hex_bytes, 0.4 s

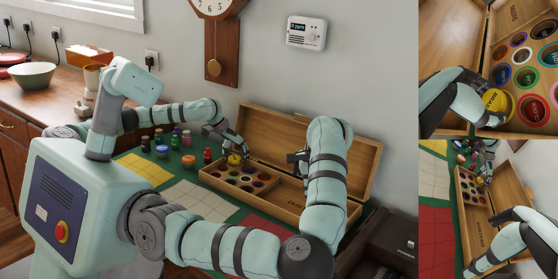R 232 530 826, 0 100 0, -5 0 100, 81, tips 13 -10 103, 18 89 104, 3 90 105. L 93 686 1224, 0 100 0, -99 0 16, 41, tips 13 -12 105, 18 -65 105, 4 -66 105. Base. Camera 733, 0 45 89, 100 0 0

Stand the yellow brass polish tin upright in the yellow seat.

8008008008008008000008008008008008008008008008008008008008008008006377F484A8018027A78018027B0800800800800
